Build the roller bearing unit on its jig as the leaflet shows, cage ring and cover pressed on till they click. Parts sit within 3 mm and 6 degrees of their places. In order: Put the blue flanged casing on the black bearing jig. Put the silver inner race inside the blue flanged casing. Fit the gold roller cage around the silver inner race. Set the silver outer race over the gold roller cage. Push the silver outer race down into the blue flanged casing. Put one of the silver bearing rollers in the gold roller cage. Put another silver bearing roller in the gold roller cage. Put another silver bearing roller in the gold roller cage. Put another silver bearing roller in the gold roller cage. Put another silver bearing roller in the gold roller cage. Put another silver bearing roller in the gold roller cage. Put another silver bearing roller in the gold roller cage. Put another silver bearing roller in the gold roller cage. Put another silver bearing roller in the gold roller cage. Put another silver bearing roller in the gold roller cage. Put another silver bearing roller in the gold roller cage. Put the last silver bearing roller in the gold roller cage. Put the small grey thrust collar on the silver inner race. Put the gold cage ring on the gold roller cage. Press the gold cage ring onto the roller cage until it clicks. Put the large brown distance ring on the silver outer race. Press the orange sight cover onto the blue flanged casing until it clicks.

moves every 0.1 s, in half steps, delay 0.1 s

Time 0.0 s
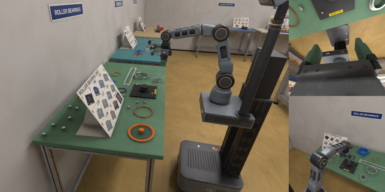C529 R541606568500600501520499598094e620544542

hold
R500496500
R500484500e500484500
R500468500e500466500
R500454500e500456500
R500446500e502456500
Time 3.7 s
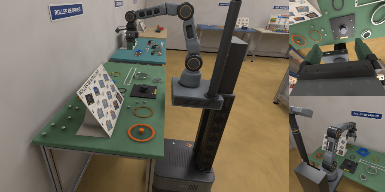C529 R475578567500600501512499599094e557516548

B534500499
B518500500
hold
hold
hold
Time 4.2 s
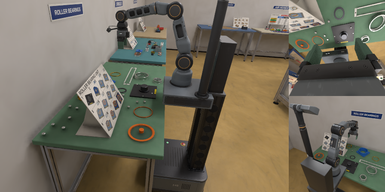C529 R467578568500600501512499599094e548516549

hold
hold
hold
E498504
E488523
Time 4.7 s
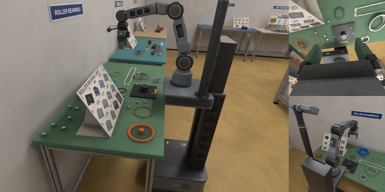C529 R466578568500600501512499599094e548516549

E473551
E461575
E458581
E467563
hold
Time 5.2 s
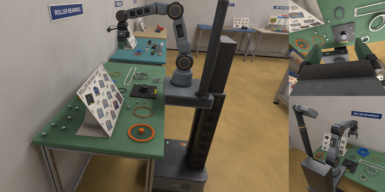C529 R466578568500600501512499599094e548516549

hold
hold
hold
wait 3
B500500497
B500500488
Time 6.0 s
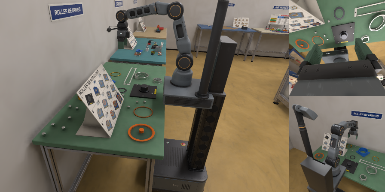C529 R466578568500600501512499599094e548516549

B500500475
R501500502 B500500462
B500500452
R501500502 B500500443
B500500435
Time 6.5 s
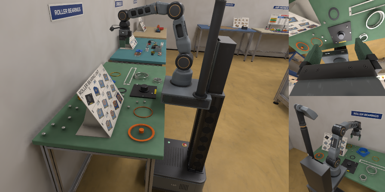C529 R471578583500600501524499597094e549516555

R499500503 B500500428
B500500423
R501500502 B500500420
B500500419
B500500420
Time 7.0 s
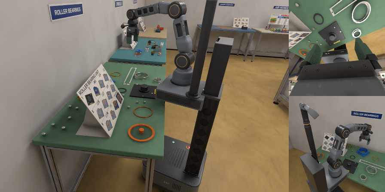C529 R486578613500600501549499587094e554516565

B500500423
B500500429
B500500435
B500500444
R498500499 B500500453
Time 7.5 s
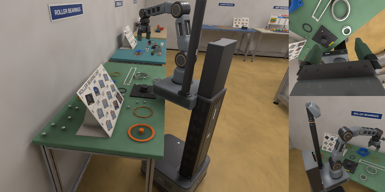C529 R510578638500600501572499570094e561516572

B500500464
B500500476
R498500499 B500500488
B496500497
B487500501
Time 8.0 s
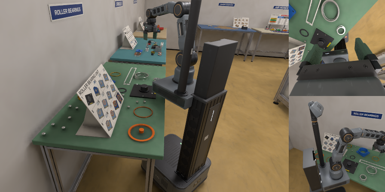C529 R517579644500600501577500564094e564516574

R502498496 B475500501
B462500501
B452500501
B444500501
B438500500
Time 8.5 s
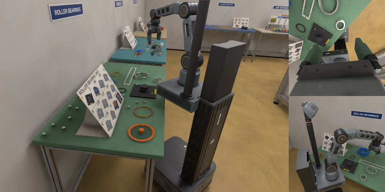C529 R531578627500600501577499564094e577516558

B435500500
B434500500
B435500500
B439500500
B446500500
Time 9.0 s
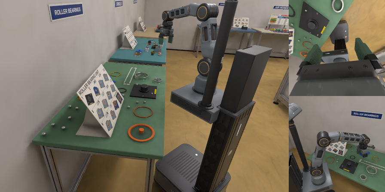C529 R550578603500600501577499564094e599516532

B455500500
B466500500
B478500500
B490500501
B498500505
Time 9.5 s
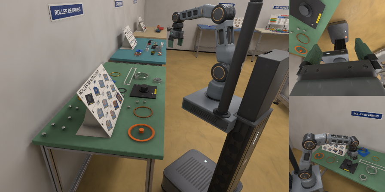C529 R563578589500600501577499564094e609516519

B500500515
B500500528
R499498497 B500500540
B501500550
B501500559
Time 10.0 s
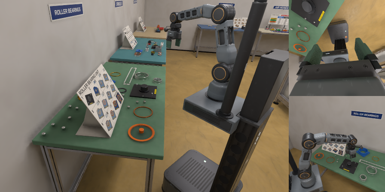C529 R554578582500600501571499571094e605516517

B500500567
R499500497 B500500573
B500500577
B500500579
B500500581
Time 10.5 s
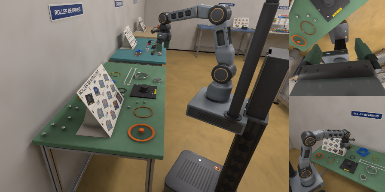C529 R532578559500600501551499586094e599516509

B500500580
B500500576
B500500571
B500500565
B500500557
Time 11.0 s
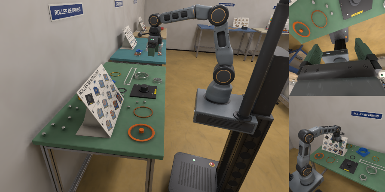C529 R515578526500600501523499597094e594516499

B500500547
R501500502 B500500536
B500500524
R499500503 B500500512
R499500503
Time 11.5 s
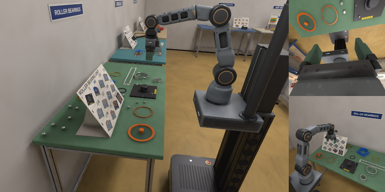C529 R512578512500600501511499599094e593516494

hold
hold
B500500500
B503500500
B510500500
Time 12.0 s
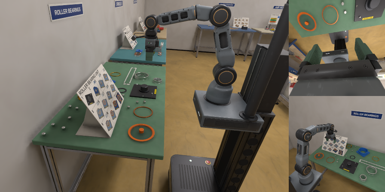C529 R511578512499600501511499599094e593516494

B520500499
B530500499
B539500499
B547500499
B554500498
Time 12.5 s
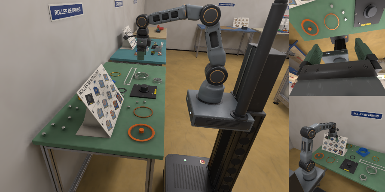C529 R495578514499600501511499599094e576516496

B561500497
B566500497
B569500498
B570500498
B571500497
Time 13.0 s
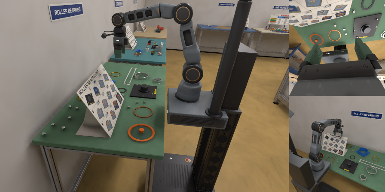C529 R460578519500600501512499599094e542516500

B570500497
B566500497
B562500498
B557500498
B550500498
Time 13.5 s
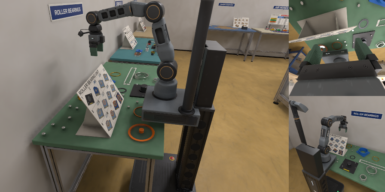C529 R426579524500600501512499599094e508516505

B541500498
B532500499
B523500500
B513500500
hold
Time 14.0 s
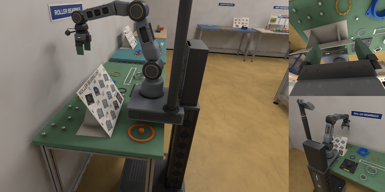C529 R411579526500600501513499599094e492516507

hold
hold
hold
R504510516500504500460
R511524532500508500460
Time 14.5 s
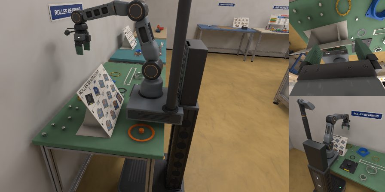C529 R412580528500600501515499599094e492516507

R518542555500514500460
R524554572500518500460
R528560581500520500460
R528560586500520500463
R528562586500520500500
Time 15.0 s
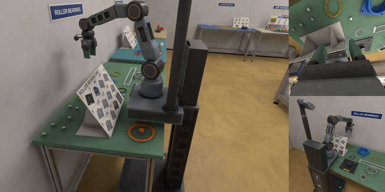C529 R417593546500600500529500596056e491518513

R529562585500520500500
R529562583502522499500
R528562586502522499500
R527564584502520499500
R527562584500520500500
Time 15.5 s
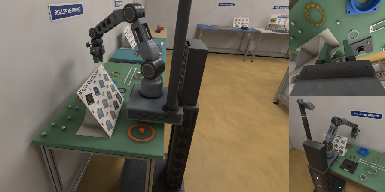C529 R425610568500600500547500588037e485522524

R527562584500520500500
R527562584503518501500
R529564583502516499500
R526564582500516500500
R525568580500516500500
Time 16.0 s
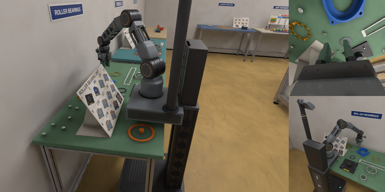C529 R432626590500600500561500579037e481532539

R524570577502518499500
R524574572503520501500
R521576565503522501500
R514566546500522500500
R507552528500520500500
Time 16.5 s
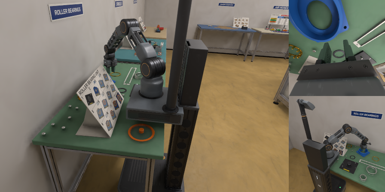C529 R438645608500600500574500567037e478546553

R503532512502514499500
R501516504
hold
R499502498
hold
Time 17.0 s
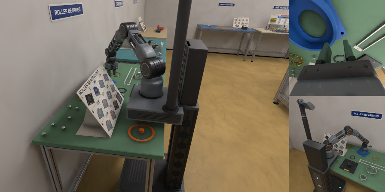C529 R438650609500600500578499562037e477549555

hold
hold
R490506513
R479514528501502502500
R471522540
R469526542498500501490
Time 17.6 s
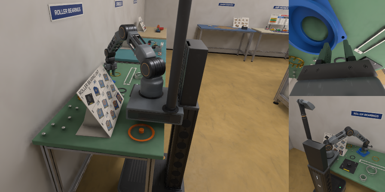C529 R435653614500600500579500562037e475555558

R478532530
R488536513
R497532503503500501500
R500528500
R500516500
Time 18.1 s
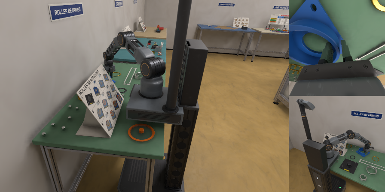C529 R432661618500600500579500562027e473565561

hold
hold
R500500500500500500474
hold
hold
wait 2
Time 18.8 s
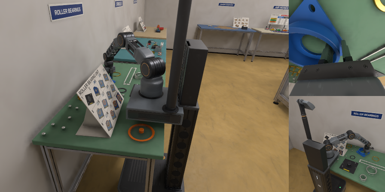C529 R432662618500600500579500562019e472565561

hold
hold
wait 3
R502482499
R504460499
R518428497
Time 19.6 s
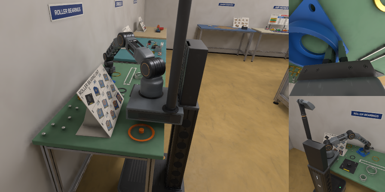C529 R432660618501600501579499562012e473563560

R538404493498498505500
R565412491
R585436488497498503500
R600464486
R606478484
